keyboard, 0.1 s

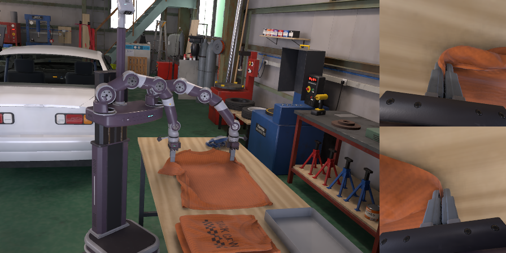R -53 802 2077, 0 100 0, -24 0 97, 7. L 331 801 2166, 1 100 0, 23 0 -97, 7. Base. Camera 1654, 2 27 96, 100 -7 0

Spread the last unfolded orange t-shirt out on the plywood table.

R> a1 f1 w1 x3 L> f2 w1 x2
